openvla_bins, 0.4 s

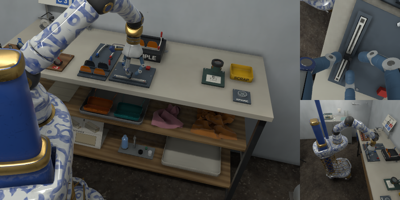R -88 -127 1328, -10 83 54, 34 -48 81, 34, tips 0 -25 147, 22 13 147, -22 13 147. Base. Camera 798, 7 -77 -63

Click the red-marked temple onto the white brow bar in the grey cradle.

116 101 134 132 126 124 61 128 128 128 128 128 128 128 128 128 128 128 128
